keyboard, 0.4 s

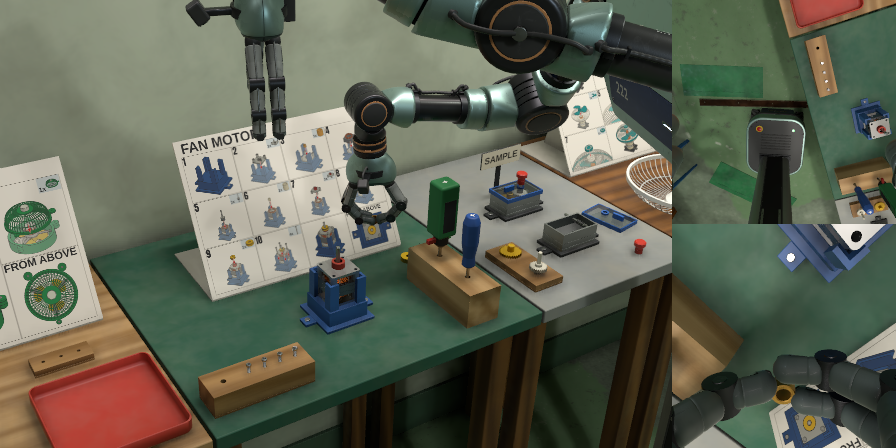R 80 829 1473, 8 100 3, -98 7 17, 3, tips 0 -13 130, 12 3 128, -12 11 131. L -86 419 1039, -1 100 0, -20 -1 98, 126, tips 0 75 145, 12 -74 147, -12 -74 147. Base. Camera 964, 1 49 87, 100 -1 0

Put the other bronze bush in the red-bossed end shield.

R> a47 r19 s65 i2 e10 j3 x3
